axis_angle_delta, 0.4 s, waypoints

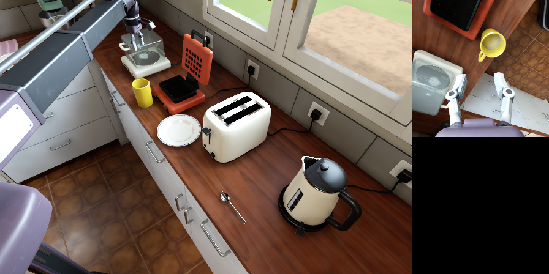R 28 961 296, 0 0 -100, -23 -97 0, 42. Camera 508 31 815, -13 65 -75, 98 18 -1

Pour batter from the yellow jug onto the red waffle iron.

position: -0.1 -0.1 -4.8
